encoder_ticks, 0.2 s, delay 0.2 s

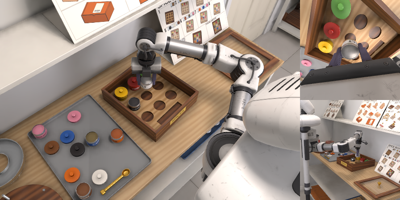R joints 73 97 -78 107 -79 99 -99, 686 -149 114, 0 1 -100, -71 -71 0, 49. Torso joints 562. Base. Camera 205 351 967, 39 -42 -82, -73 -68 1
2875,3150,1160,3264,1145,3177,920,49,562,0,0,2048

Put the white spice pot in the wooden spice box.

2877,3133,1139,3274,1124,3161,922,39,562,0,0,2048
